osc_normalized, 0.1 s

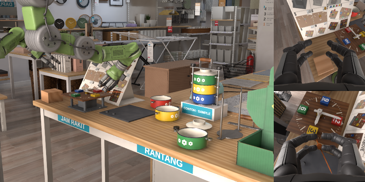R 544 -132 109, -10 61 -79, 99 17 1, 9, tips 18 -12 130, 18 12 131, -18 13 132, -18 -14 132. L 568 235 206, 61 -46 -64, -60 -80 0, 40, tips 18 28 146, 18 -28 146, -18 -28 146, -18 28 146. Base. Camera -736 -1157 462, 82 53 -22, 54 -84 0

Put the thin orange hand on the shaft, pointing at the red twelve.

[-0.036, 0.107, 0.036, -0.001, 0.001, 0.198, 0.86, 0.000, 0.000, 0.000, 0.000, 0.000, 0.000, 0.000, 0.000, 0.000, 0.000, 0.000, 0.000, 0.000, 0.000, 0.000, 0.000, 0.000, 0.000, 0.36, 0.000, 0.000, 0.000, 0.000, 0.000, 0.000, 0.000, 0.000, 0.000, 0.000, 0.000, 0.000, 0.000, 0.000, 0.000]
